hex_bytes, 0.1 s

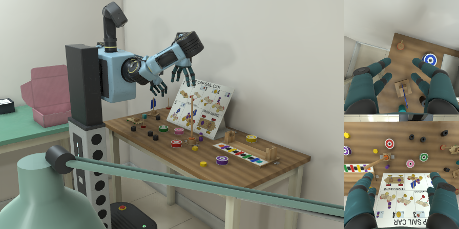R 55 406 1842, 0 100 0, -62 0 79, 112, tips 19 -66 131, 19 66 131, -19 66 131, -19 -66 131. L -80 591 2328, 30 92 26, 78 -8 -62, 42, tips 19 29 131, 19 -29 131, -19 -29 131, -19 29 131. Base. Camera 719, 0 30 95, 100 0 0

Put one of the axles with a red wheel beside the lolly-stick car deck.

80080080080080080000080080080080080080080080080080080080080C7EC83F7EC8BD8909EF800800800800800800800800800800800800800800800
